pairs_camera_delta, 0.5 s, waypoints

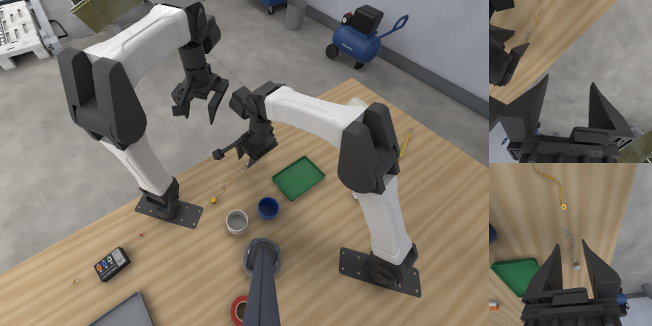R 0 -5 694, -5 47 88, -67 -67 32, 40. L -130 -128 620, 3 53 85, -95 -26 19, 75. Camera 631, 0 -53 -85

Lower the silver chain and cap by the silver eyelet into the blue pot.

R: position x=-1 y=+16 z=+16 rotation rx=-1.7 ry=+1.3 rz=-0.9 grip=-21
